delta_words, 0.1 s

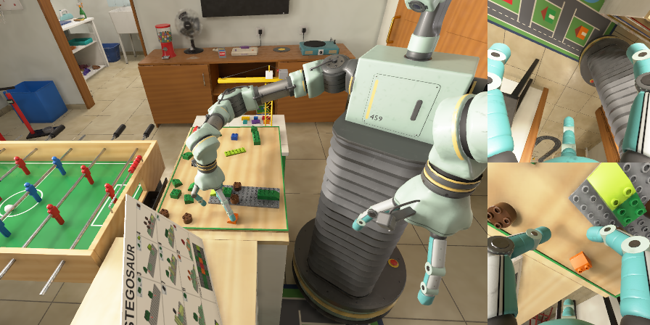R -131 645 605, 1 100 1, 99 -1 13, 104, tips 0 -33 146, 29 17 146, -98 56 127. L 262 403 256, 0 100 0, -78 0 62, 142, tips 0 82 147, 71 -41 147, -71 -41 147. Base. Camera 708, -3 62 78, 100 5 0

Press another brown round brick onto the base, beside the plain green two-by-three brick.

R left 51 down 1 near 30 cw 1t500500500i500500500m500500500 L right 0 B500500500
